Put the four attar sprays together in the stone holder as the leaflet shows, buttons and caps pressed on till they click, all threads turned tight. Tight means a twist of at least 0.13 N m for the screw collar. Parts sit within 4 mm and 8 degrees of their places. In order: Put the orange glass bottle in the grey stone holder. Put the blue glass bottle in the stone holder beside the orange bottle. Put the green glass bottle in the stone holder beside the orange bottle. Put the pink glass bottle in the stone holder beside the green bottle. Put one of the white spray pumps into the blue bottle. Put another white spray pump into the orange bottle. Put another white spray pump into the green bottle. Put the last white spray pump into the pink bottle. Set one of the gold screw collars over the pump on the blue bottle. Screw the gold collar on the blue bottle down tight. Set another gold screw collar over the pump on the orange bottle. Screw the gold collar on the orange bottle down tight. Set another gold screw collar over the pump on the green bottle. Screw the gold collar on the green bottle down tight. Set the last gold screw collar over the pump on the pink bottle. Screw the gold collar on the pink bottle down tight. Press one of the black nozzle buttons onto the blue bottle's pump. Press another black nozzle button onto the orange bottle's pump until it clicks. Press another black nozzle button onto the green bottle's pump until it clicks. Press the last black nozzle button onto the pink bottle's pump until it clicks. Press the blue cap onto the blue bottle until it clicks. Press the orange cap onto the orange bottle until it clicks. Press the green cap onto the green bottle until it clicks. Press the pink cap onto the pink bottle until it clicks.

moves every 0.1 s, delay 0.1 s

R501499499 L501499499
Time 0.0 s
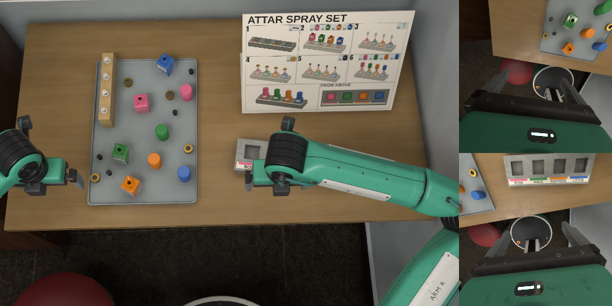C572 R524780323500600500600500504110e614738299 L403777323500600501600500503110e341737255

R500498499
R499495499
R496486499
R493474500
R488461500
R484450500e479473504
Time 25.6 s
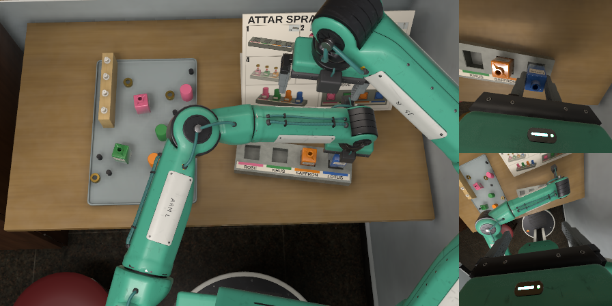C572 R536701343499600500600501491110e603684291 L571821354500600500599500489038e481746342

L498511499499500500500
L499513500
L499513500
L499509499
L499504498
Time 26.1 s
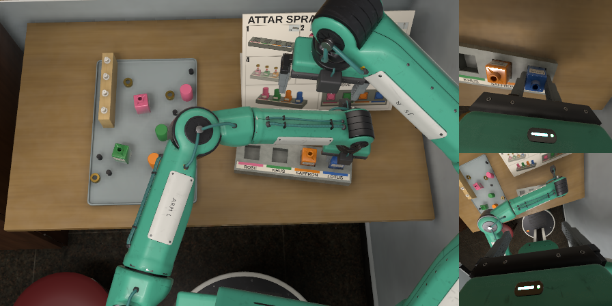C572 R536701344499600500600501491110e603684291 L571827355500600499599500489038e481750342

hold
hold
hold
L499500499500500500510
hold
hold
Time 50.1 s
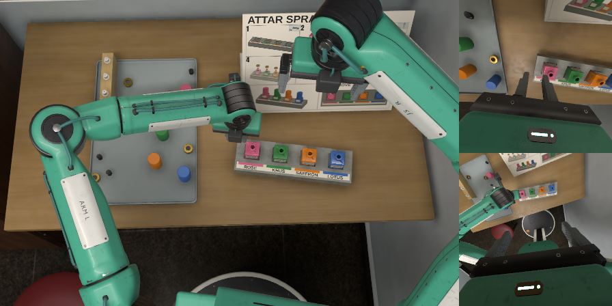C572 R535701344499600500600501491110e603684291 L502810364501600500599499488028e414737336

L436499515e455508476
L435500515500500501500e457508474
L436499515e463509475
L437499516e467508475
L437499516e470508475
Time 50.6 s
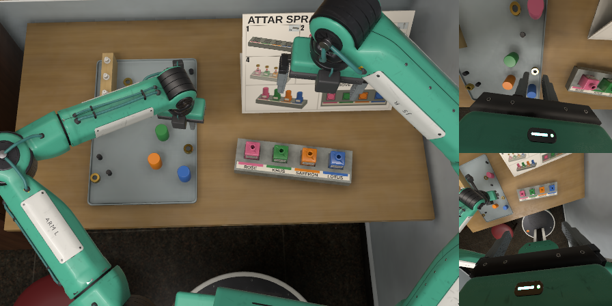C572 R535701343500600500600500491110e604684291 L468810373501600500599499488028e390741323

L436499516e474507476
L436499515
L438499515500500501500
L442499514
L452499512e491504490
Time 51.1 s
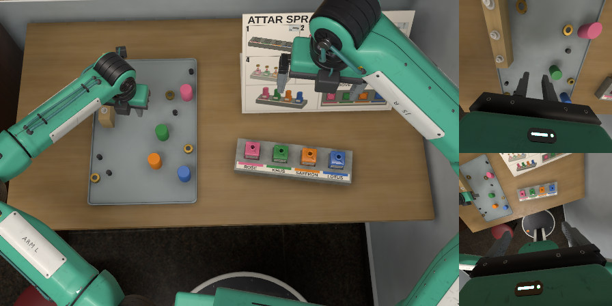C572 R535701343500600500600500491110e603684291 L434810382501600500599499488028e376745309

L462499509
L475501506
L486504503
L495504501
L499504499
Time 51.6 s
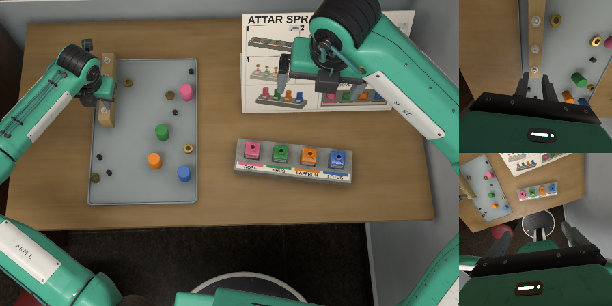C572 R535701343500600500600500491110e604684291 L416812387501600500599499488028e372748305

hold
hold
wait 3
L502498499
hold
L502499499
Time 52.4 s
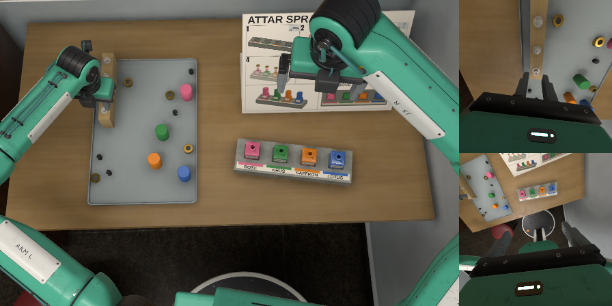C572 R535701343500600500600500491110e604684291 L416813387500600500599500488028e372748305

hold
hold
hold
L501498499
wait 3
L501506500
L500513500
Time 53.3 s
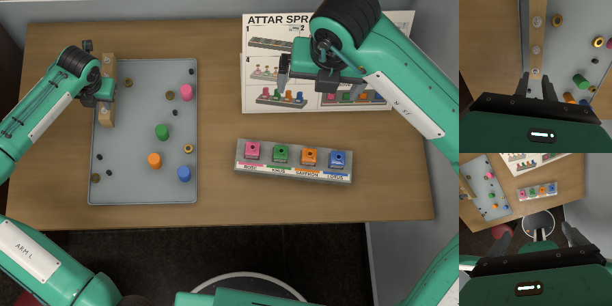C572 R535701343500600500600500491110e604684291 L416813387500600500599500488028e372748305

L500516500
L500513499
L501508498
hold
hold
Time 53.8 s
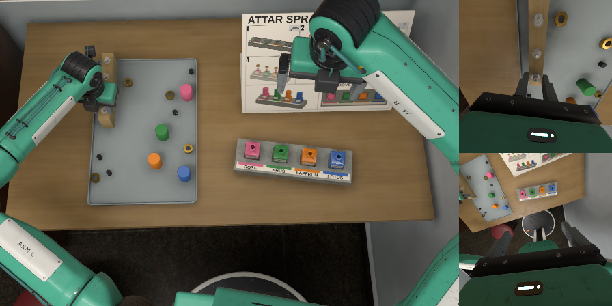C572 R535701344500600500600500491110e604684291 L416820387500600500599500488028e372750306

L501498499500500500479
hold
hold
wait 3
L501496499
L501491499
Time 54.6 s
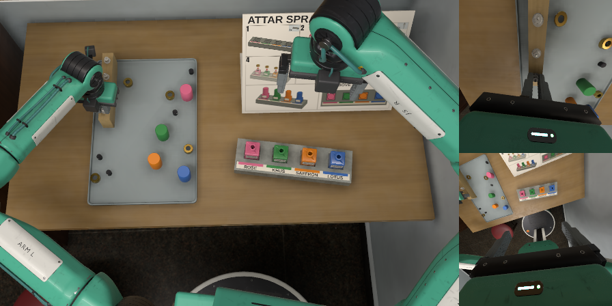C572 R535701343500600500600500491110e604684291 L416820387500600500599500488011e372750306

L501480499e502491501
L501470499
L501463499
L503464499
L510472498
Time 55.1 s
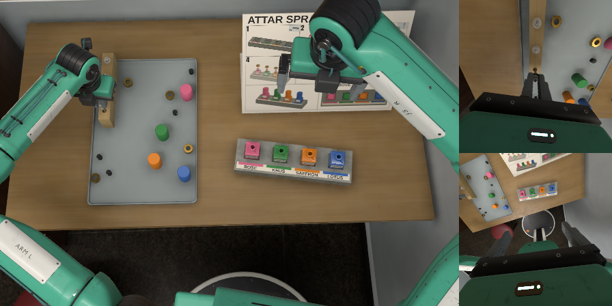C572 R535701343500600500600500491110e604684291 L416809387500600500599500488011e372747305

L519483495
L532491492e509491509
L544496490
L555498488
L562499486
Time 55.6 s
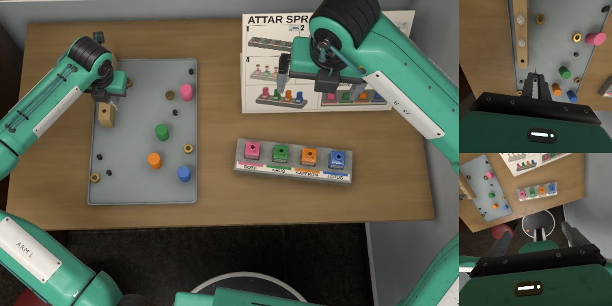C572 R535701343500600500600500491110e604684291 L428801384500600500599500488011e375742308

L565499486e526490525
L565499486e529489526
L566498485e533489527
L566499485e536491528
L565499486e540492528
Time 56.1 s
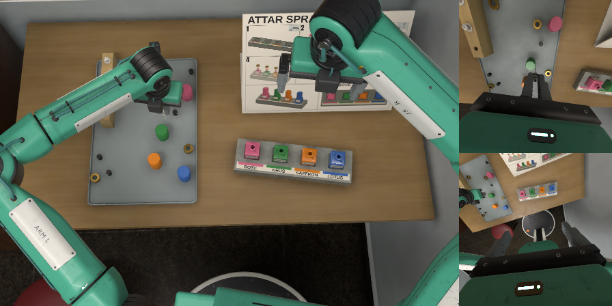C572 R535701344500600500600500491110e603684291 L462800377500600500599500488011e389737320

L565499485e543493527
L566499485e546492525
L566498486
L565498486
L565499485
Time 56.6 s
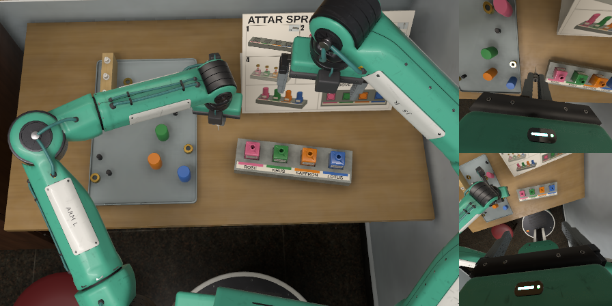C572 R535701344500600500600500491110e603684291 L496800370500600500599500488011e412733334

L565500485501500500500e558497517
L565499486e559496513
L565498486e560499510
L565499485e560503507
L565500486e561503503
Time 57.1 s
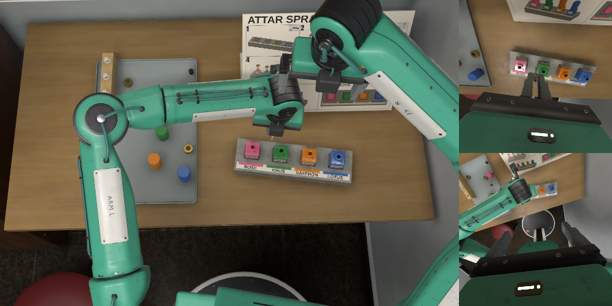C572 R535701343500600500600500491110e603684291 L531800363499600500599501488011e442731342

L563499486e560504499
L559499487e557506496
L553499488e551507494
L541499490e540507494
L528500493e528506495
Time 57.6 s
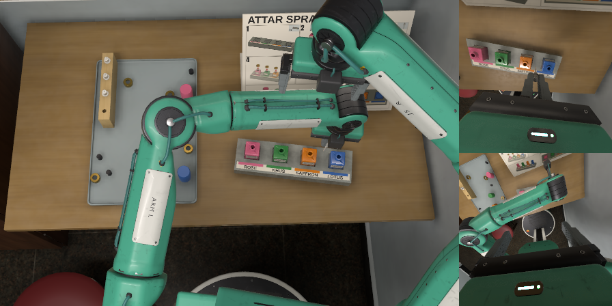C572 R536701343499600500600501491110e603684291 L563801356499600500599501488011e472733341

L515502497e516505497
L506504499
L500505499
L499504499
hold
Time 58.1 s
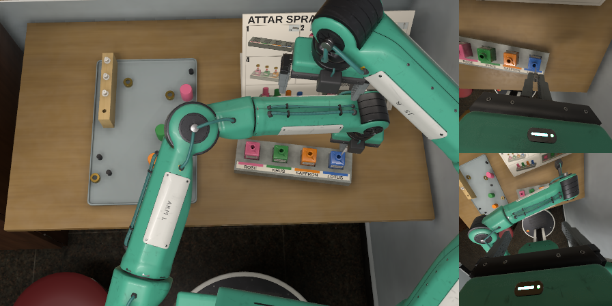C572 R536701343499600500600501491110e604684291 L572802354500600500599500488011e481735339

L499500499
hold
hold
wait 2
L497499499
hold
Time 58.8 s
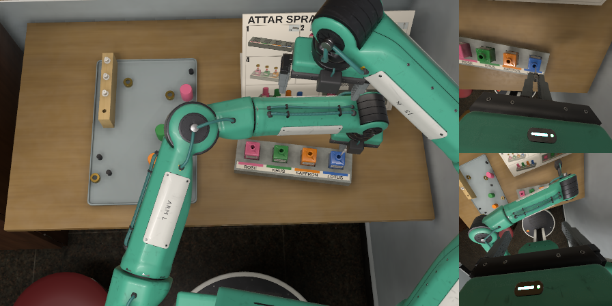C572 R536701343499600500600501491110e604684291 L572803354500600500599500488011e481735339

hold
L499499499
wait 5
L498504499
L497509499
L498515499
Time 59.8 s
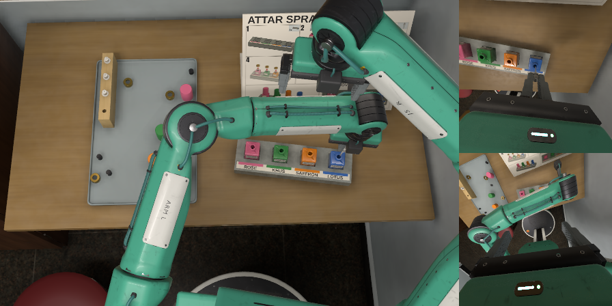C572 R536701343499600500600501491110e604684291 L571804354500600500599500488011e480735339

L499519499
L499521499
L499520499
L499515499e503508501
L499511499e503504500
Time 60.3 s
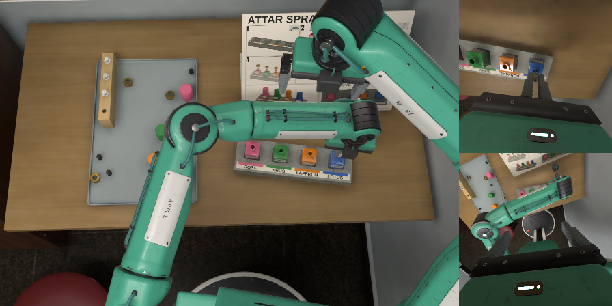C572 R536701343499600500600501491110e604684291 L571814354500600500599500488011e480741341

L500508499
L499507499
hold
hold
hold
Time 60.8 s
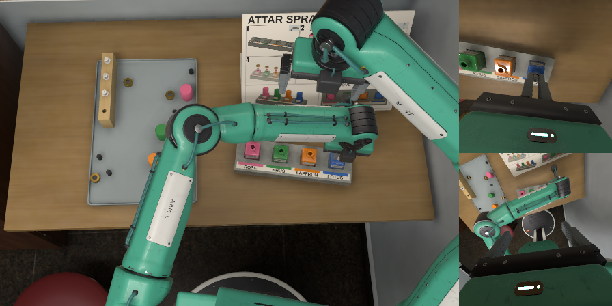C572 R536701343499600500600501491110e603684291 L571818354500600500599500488011e481742341

L499500499500500500511
hold
hold
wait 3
L500495500
L499491500
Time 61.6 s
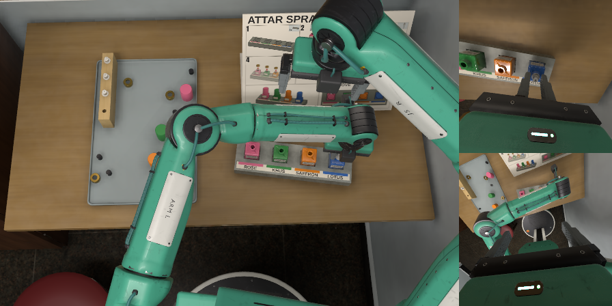C572 R536701343499600500600501491110e604684291 L571819354500600500599500488022e481743341

L498484499
L496480500
L489482502
L480488505500500500506
L466494508e469495506
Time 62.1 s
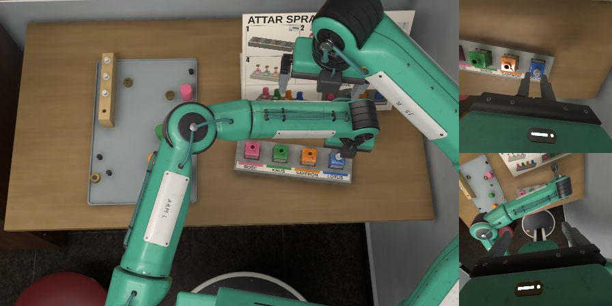C572 R536701343499600500600501491110e604684291 L568811355500600500599500488022e476738341

L454498512e458493506
L444499515e450496506
L439499516e445498504
L437499517e443499501
L436499517e443501498
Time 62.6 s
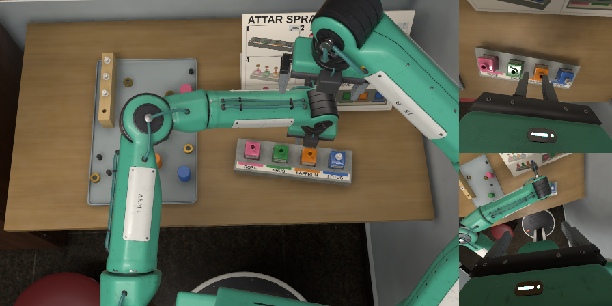C572 R536701343499600500600501491110e603684291 L545810362500600500599500488028e455736344

L436499517e445502495
L436499517e447503492
L437499517e449503489
L437500517e450504486
L437499517e453505484
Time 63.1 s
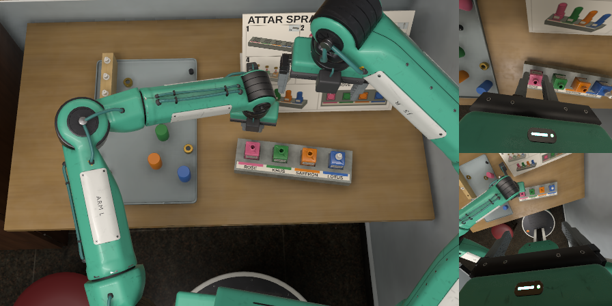C572 R535701343499600500600501491110e604684291 L508810372500600500599500488028e420736338

L437499517e456506483
L437499517e459507482
L437499517e462507481
L437499517e465507480
L438499518e468508480
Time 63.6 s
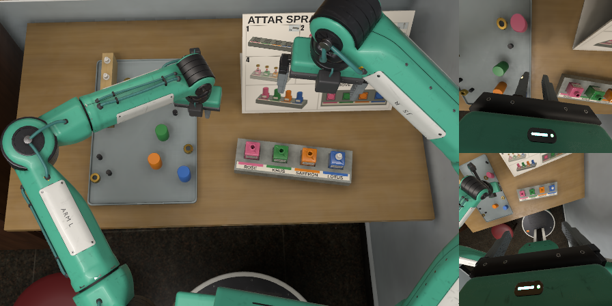C572 R535701343500600500600500491110e604684291 L478810381500600500599500488028e401739330

L438499517e472508481
L437499517e475508482
L437499517e478508483
L439499517500500500500e482507485
L441499516e486506488
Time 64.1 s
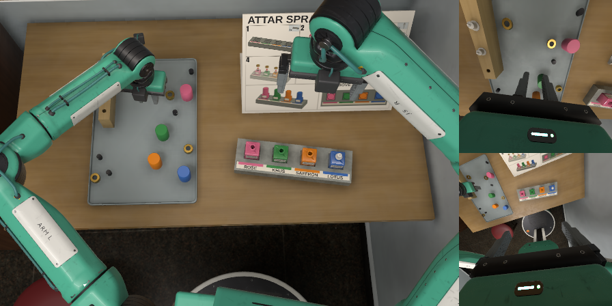C572 R535701343500600500600500491110e604684291 L444810391500600500599500488028e385743319

L446498515e490505491
L456499512e494505495
L467499509e497504498
L481501505
L491504502
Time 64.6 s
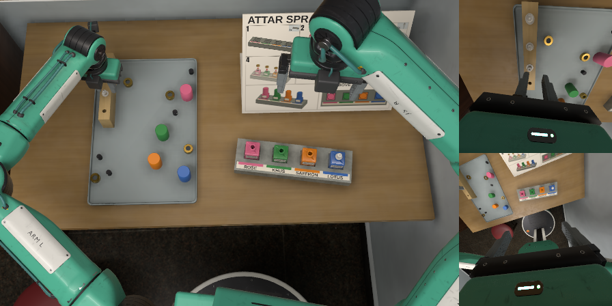C572 R535701344500600500600500491110e604684291 L418810398501600500599499488028e379745314

L497505500
L500503499
L501501499
hold
hold
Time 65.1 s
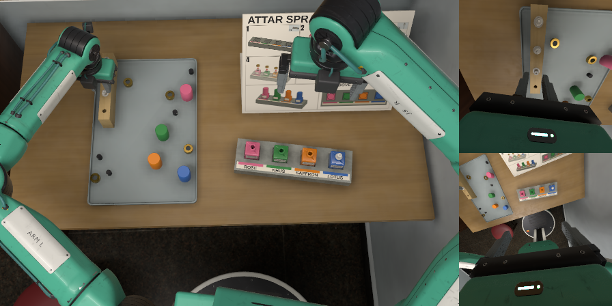C572 R535701344500600500600500491110e604684291 L415813399500600500599500488028e379746313

hold
hold
L502498499
L503498498
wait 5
L501506500
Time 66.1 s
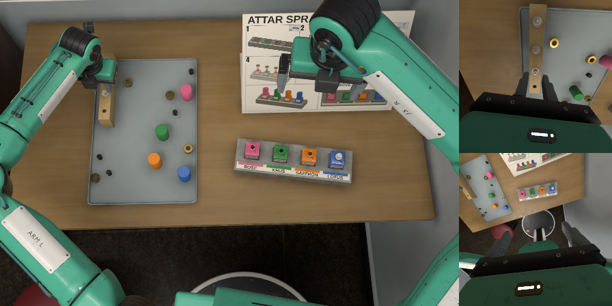C572 R535701343500600500600500491110e604684291 L416813399500600500599500488028e379746314

L501513500
L500516500
L500514499
L501508499
hold
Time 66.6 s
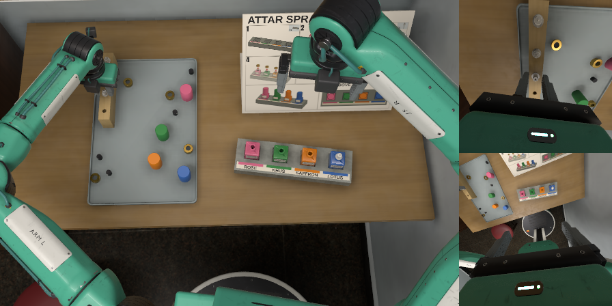C572 R535701344500600500600500491110e604684291 L416820399500600500599500488028e379749314

hold
L501498499500500500479
hold
hold
hold
hold
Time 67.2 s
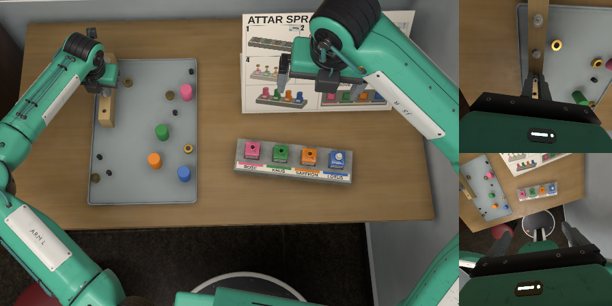C572 R535701343500600500600500491110e604684291 L416820399500600500599500488011e379749315

hold
L500496499
L500491499
L501480499
L501470499e503488501
L502464498e503485500
L504463498
